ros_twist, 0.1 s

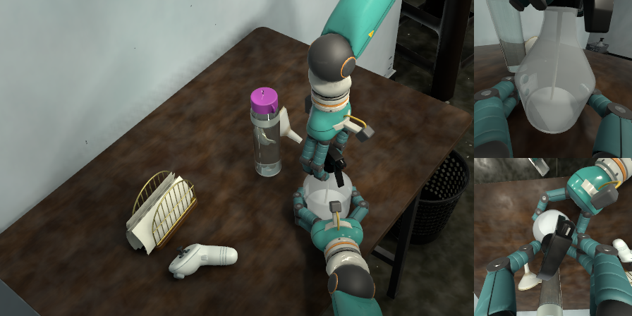R 393 -293 137, -1 0 -100, 67 74 0, 36, tips 0 -27 145, 12 26 147, -12 26 147. L 392 -298 33, 4 -98 -21, -100 -4 1, 79, tips 0 50 145, 12 -46 147, -12 -46 147. Camera 512 430 963, 4 -67 -74, -100 3 -8

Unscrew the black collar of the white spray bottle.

right_twist: {linear: {x: -0.005, y: 0.003, z: -0.002}, angular: {x: 0.00, y: 0.00, z: 0.00}}
right_gripper: {position: 0.030}
right_thumb: {thumb_x: 0.000, thumb_y: -0.029, thumb_z: -0.008}
right_index: {index_x: 0.000, index_y: 0.041, index_z: -0.008}
right_middle: {middle_x: 0.000, middle_y: 0.045, middle_z: -0.009}
left_twist: {linear: {x: 0.000, y: 0.000, z: 0.000}, angular: {x: 0.00, y: 0.00, z: 0.00}}
left_gripper: {position: 0.064}
left_thumb: {thumb_x: 0.000, thumb_y: 0.000, thumb_z: 0.000}
left_index: {index_x: 0.000, index_y: 0.000, index_z: 0.000}
left_middle: {middle_x: 0.000, middle_y: 0.000, middle_z: 0.000}
